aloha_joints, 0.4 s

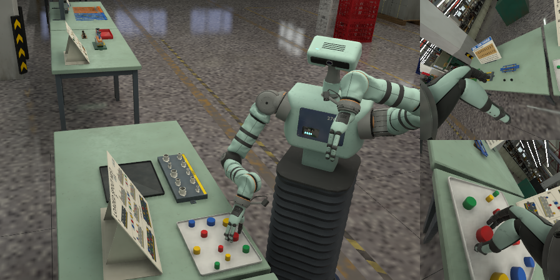R joints 22 25 -28 106 34 -98 77, 482 -178 22, 0 0 -100, 99 -15 0, 47, tips 13 8 105, 18 68 105, 3 67 105. L joints 119 59 -77 91 121 -103 92, 523 121 484, 0 0 -100, -100 0 0, 81, tips 13 10 103, 18 -89 104, 3 -90 105. Torso joints 298. Base. Camera 1697 281 1056, -81 -39 -44, -45 89 4
[2.083, 1.023, -1.338, 1.589, 2.109, -1.794, 1.598, 1.00, 0.013, 0.010, 0.103, 0.018, -0.089, 0.104, 0.003, -0.090, 0.105, 0.388, 0.435, -0.497, 1.846, 0.597, -1.715, 1.344, 0.59, 0.013, 0.008, 0.105, 0.018, 0.068, 0.105, 0.003, 0.067, 0.105, 0.298, 0.000, 0.000, 0.000]

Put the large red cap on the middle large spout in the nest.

[2.083, 1.023, -1.338, 1.589, 2.109, -1.794, 1.598, 1.00, 0.013, 0.010, 0.103, 0.018, -0.089, 0.104, 0.003, -0.090, 0.105, 0.387, 0.435, -0.497, 1.845, 0.597, -1.713, 1.344, 0.45, 0.013, 0.012, 0.105, 0.018, 0.060, 0.105, 0.003, 0.059, 0.105, 0.298, 0.000, 0.000, 0.000]
